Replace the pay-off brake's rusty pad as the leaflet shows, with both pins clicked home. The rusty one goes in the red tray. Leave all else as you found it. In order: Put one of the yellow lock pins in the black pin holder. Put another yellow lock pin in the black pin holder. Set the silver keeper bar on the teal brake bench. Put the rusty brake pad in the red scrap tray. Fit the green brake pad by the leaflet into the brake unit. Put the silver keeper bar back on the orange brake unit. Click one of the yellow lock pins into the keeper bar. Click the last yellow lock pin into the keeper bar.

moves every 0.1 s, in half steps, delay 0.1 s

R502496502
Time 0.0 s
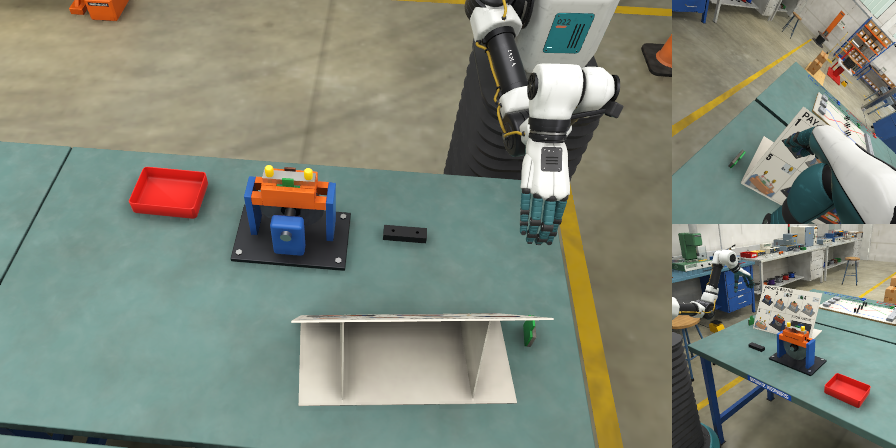C552 R597698413500600500497500400096t515488623i521606624m504606625r487607622l472604602e610712481

hold
Ri501500500r500489501l500498501
Ri502500500m501500500r500458494l502476507
Ri502500500m502500500r502437467l506446496
Rm502500500r503451448l507440468
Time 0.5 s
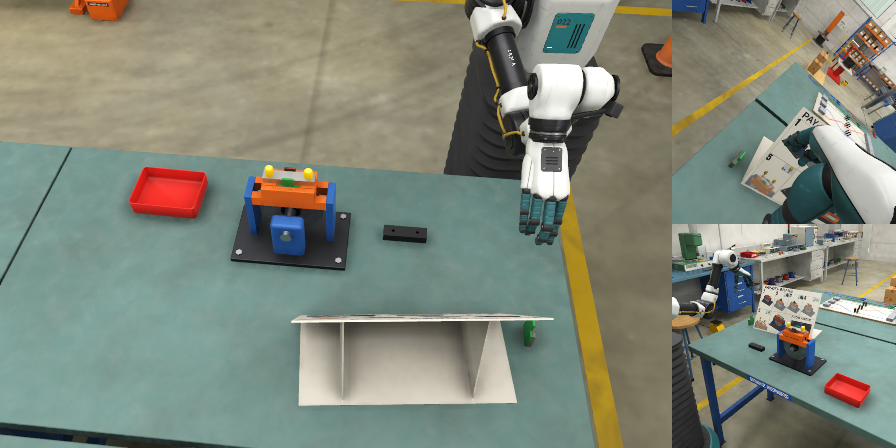C552 R597698413500600500497500400096t515488623i523605624m505606625r487575619l473588608e610712481

Rr502479458l505463455
Rl501490466
hold
Rt500501500i500499500m500499500r500501495l500501494
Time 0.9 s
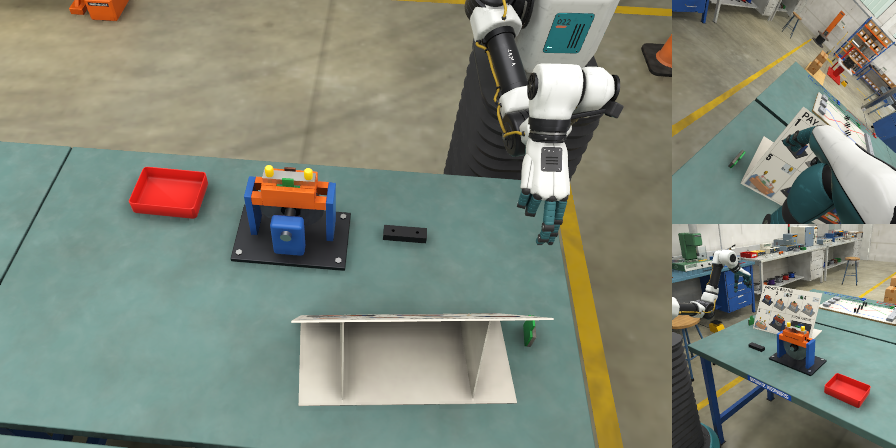C552 R597697413500600500497500400096t515488623i523606624m506606625r490540571l478538564e610712481

R488498502500502500500t500512501i500485501m500488500
R465500501500504500500t500512501
R436504498500506500500t500514501i501488500m500488500
R412504497500508500500t500513500i501489500m500488500
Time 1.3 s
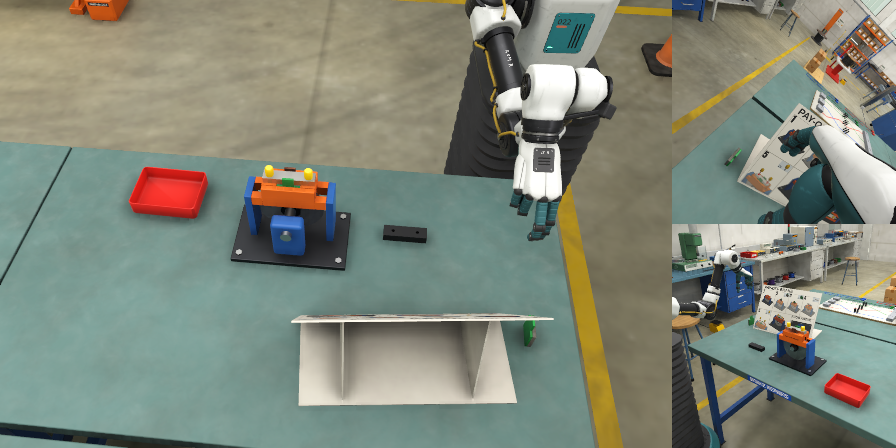C552 R592698413500600500495500400079t515499624i523591625m506595625r490540566l478539560e607712481

R397504496500510500500t500513500i500488500m500488500
R395504494498512500500t500513500i500488500m500488500
R395504494498512500500t500511500i500488500m500488500
R395506496500510500500t500510500i500495500m500489500
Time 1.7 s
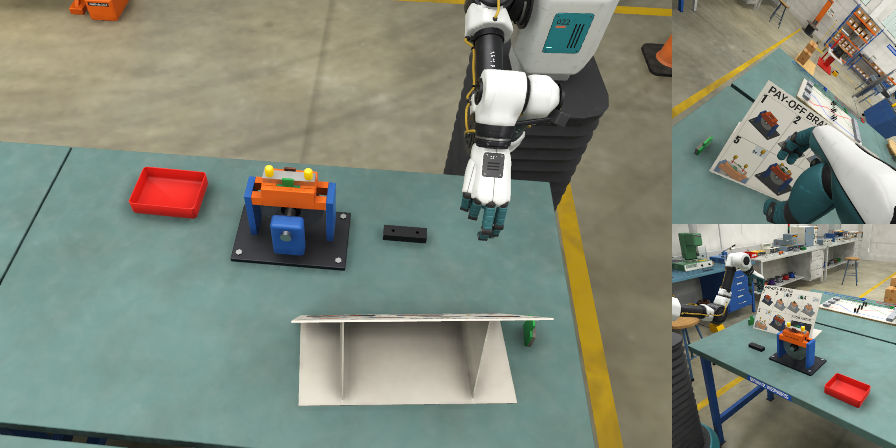C552 R570700411500600500488500401048t515515625i524577625m506580625r490540566l478539560e590713480

R393504497500510500500t500502500i500496500m500495500
R391504495500512502500t500502500m500497500
R393504495498512502500t500503499i500496499m500497499
R395504494498510500500t501513497i499493498m500493498r500500497l501501498
